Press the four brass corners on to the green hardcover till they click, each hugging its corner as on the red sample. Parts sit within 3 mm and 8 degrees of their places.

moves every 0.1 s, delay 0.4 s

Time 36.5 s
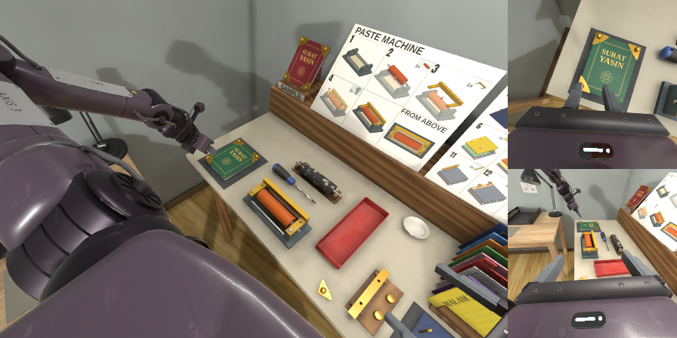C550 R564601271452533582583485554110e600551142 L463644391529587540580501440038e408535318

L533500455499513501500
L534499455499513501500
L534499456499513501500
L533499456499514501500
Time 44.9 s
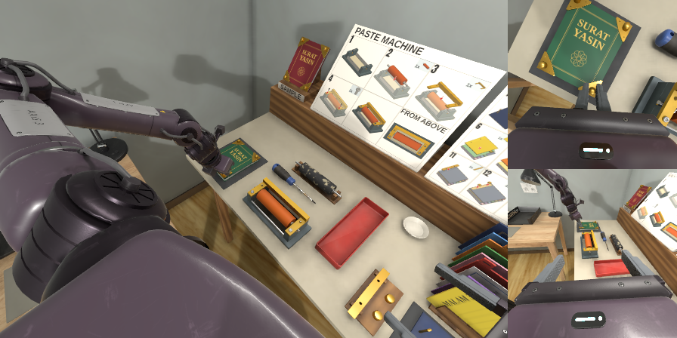C550 R564602271452533582583485554110e600552142 L475658378519592535589499454013e409549323

L500503496500502500500
L500504496
L499504498
L499503499
L499503500
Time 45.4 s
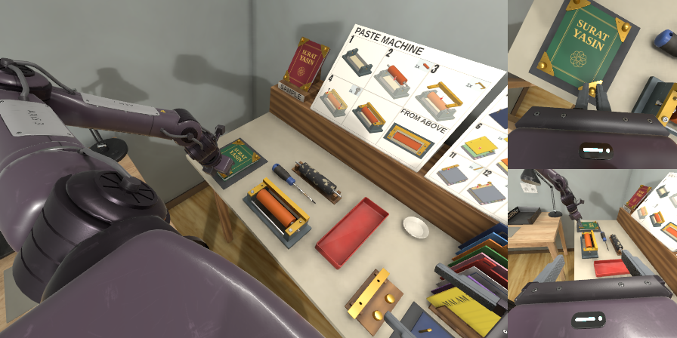C550 R564602271452533582583485554110e600552142 L475658378519592535589499454013e409549323

L499504500
L500504500
L500504500
L500505500
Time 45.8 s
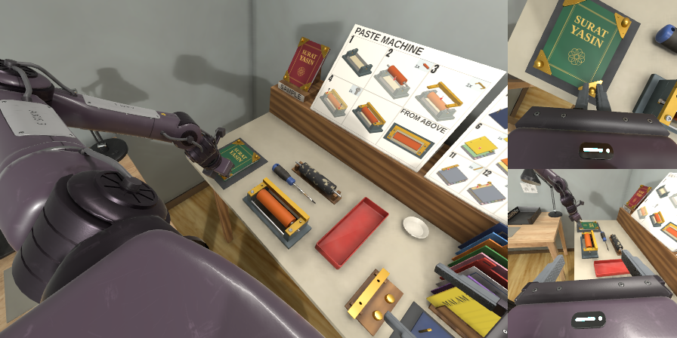C550 R564602271452533582583485554110e600552143 L475659377519592535588499453013e410549323

hold
hold
L500502499
L499500499
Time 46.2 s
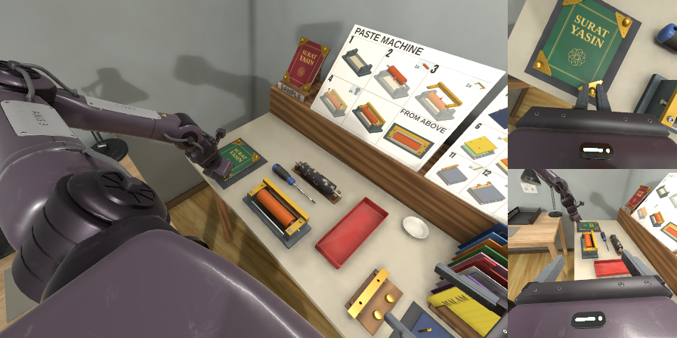C550 R564602272452533582583485554110e600552143 L475660378519592535588500453013e410550324

L499497499
L499495499
L500495499
L500496499
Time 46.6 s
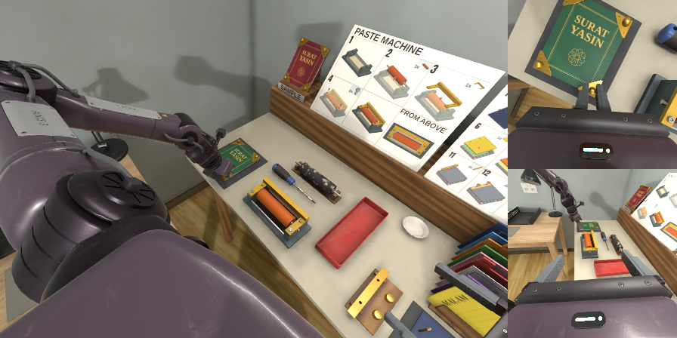C550 R564602272452533582583485554110e600552143 L475660378519592535588500453013e410550324

hold
hold
L500501499
L500503499501500500525
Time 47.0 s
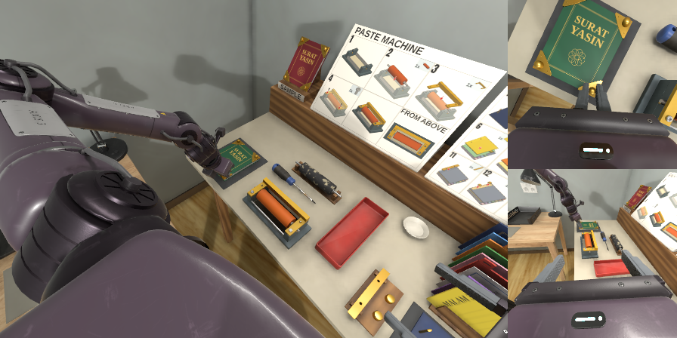C550 R564601271452533582583485554110e600551142 L475659377519592534588499453013e410549323

L499502499
hold
hold
hold
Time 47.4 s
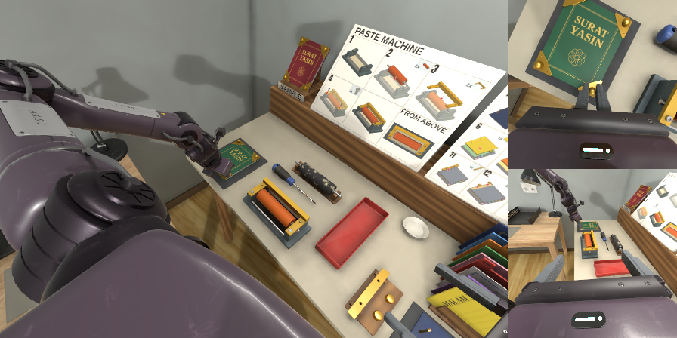C550 R564602271452533582583485554110e600551142 L475660377519592535588499453013e410549323

hold
hold
hold
L500485498
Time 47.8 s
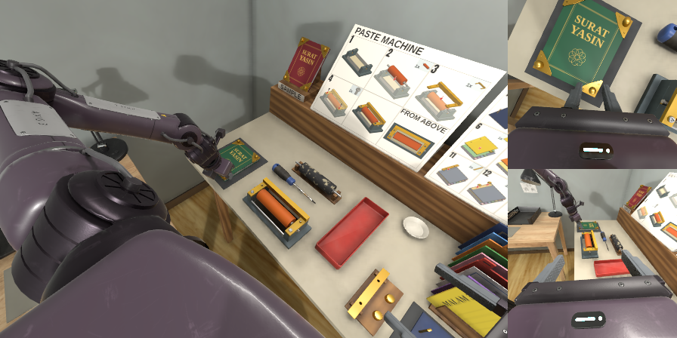C550 R564602271452533582583485554110e600552142 L475660377519592535588500453038e410549323

L500470497
L499459493e490484486
L499453488e488482482
L499454486e488484481
L499461486
L499473488
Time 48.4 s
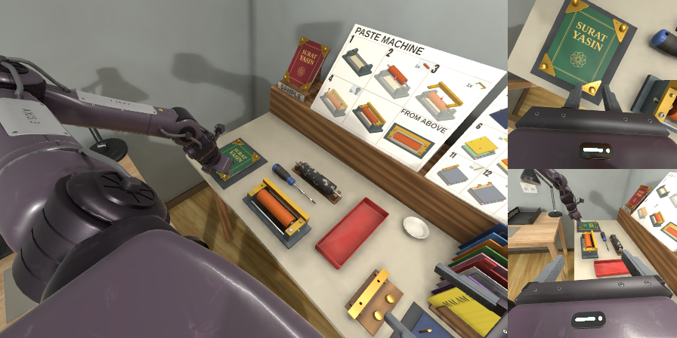C550 R564602271452533582583485554110e600552142 L475654377519592535588500453038e408546321

L499482492
L499491496
hold
hold
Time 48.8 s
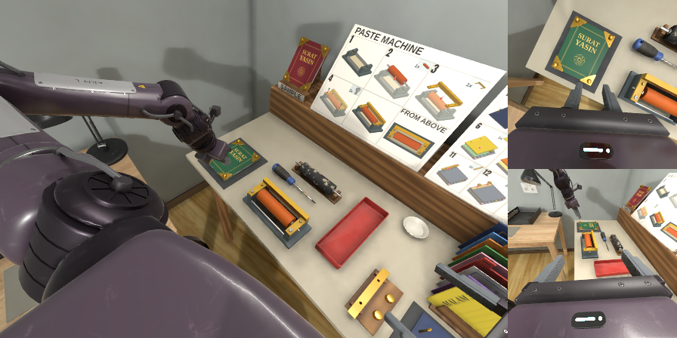C550 R564601271452533582583485554110e600552143 L475635372519592535588500453038e403538313

L500499499
hold
hold
hold
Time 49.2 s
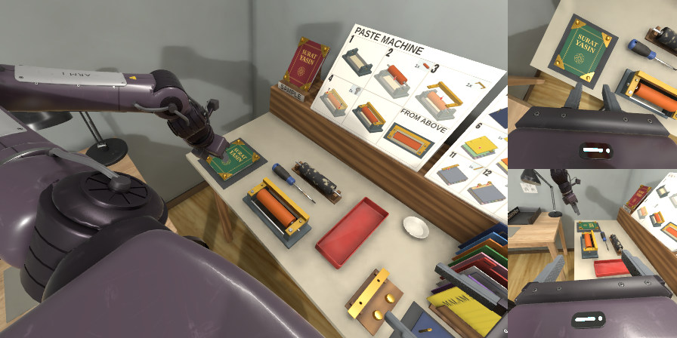C550 R564601271452533582583485554110e600552143 L475630370519592535588500453038e402536310

hold
hold
hold
hold
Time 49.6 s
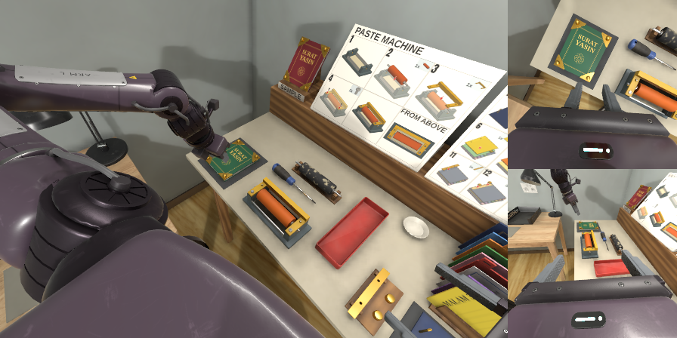C550 R564601271452533582583485554110e600552142 L475630370519592535588500453038e402537311

hold
hold
hold
hold
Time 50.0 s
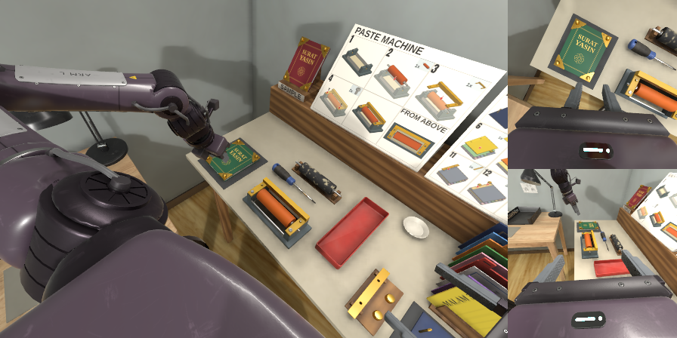C550 R564601271452533582583485554110e600552142 L475630370519592535588500453038e402537311

done
